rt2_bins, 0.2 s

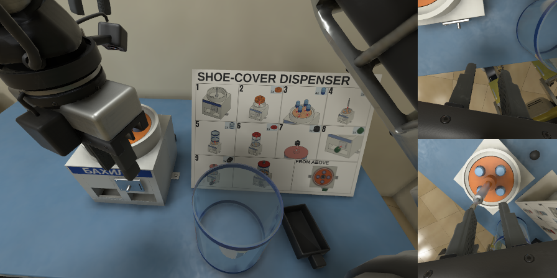R 501 19 402, -1 17 -99, 53 -84 -15, 30. L 310 30 252, 5 -4 -100, -70 -71 0, 30. Base. Head -20 44. Camera 117 -28 457, 67 -25 -70, -34 -94 0

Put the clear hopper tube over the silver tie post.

0 134 108 121 149 132 145 185 123 96 114 131 130 140 185 128 128 128 128 128
